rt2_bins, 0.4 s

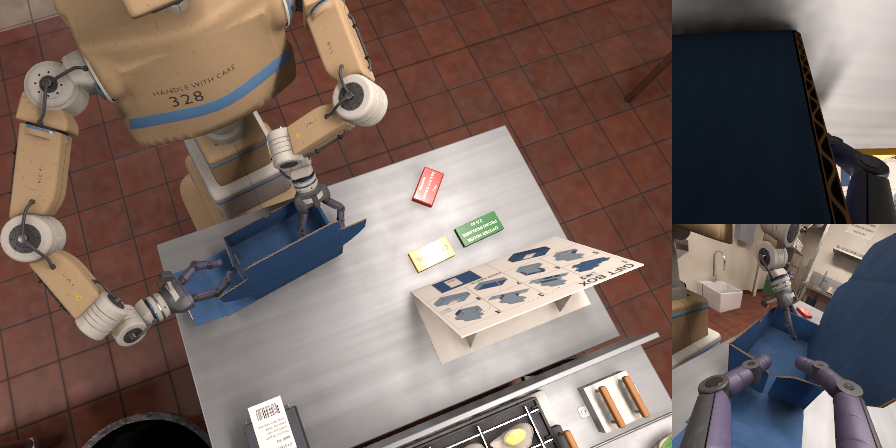R 421 -173 938, -14 95 -28, 92 23 32, 26, tips 0 -23 146, 0 20 146. L 431 100 847, 65 2 -76, -2 100 0, 68, tips 0 43 146, 0 -42 146. Base. Camera 777 -81 2081, -27 16 -95, 48 88 1

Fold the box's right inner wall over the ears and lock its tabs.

0 127 105 131 104 82 157 194 128 128 128 128 128 128 129 122 128 127 156 128 115 128 128 128 128 127 128 128 128 128
